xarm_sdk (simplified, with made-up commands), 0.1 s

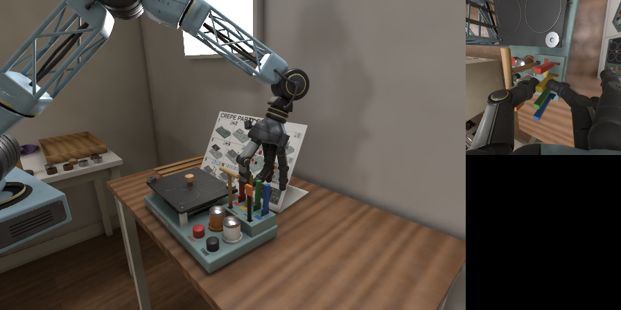R 531 -432 158, -38 21 -90, 87 -25 -43, 13, tips 0 -20 176, 30 111 168, 0 17 178, -30 111 167. Base. Camera -57 -807 484, 75 56 -34, 59 -81 -3
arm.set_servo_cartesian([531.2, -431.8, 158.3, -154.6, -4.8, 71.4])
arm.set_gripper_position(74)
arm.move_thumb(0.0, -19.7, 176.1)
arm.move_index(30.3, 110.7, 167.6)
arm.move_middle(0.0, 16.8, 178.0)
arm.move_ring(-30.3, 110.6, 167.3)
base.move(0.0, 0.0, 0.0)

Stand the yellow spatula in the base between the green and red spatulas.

arm.set_servo_cartesian([529.8, -431.5, 156.5, -154.0, -4.8, 71.4])
arm.set_gripper_position(0)
arm.move_thumb(0.0, -15.6, 174.6)
arm.move_index(30.3, 110.4, 167.8)
arm.move_middle(0.0, 12.6, 176.2)
arm.move_ring(-30.3, 110.3, 167.5)
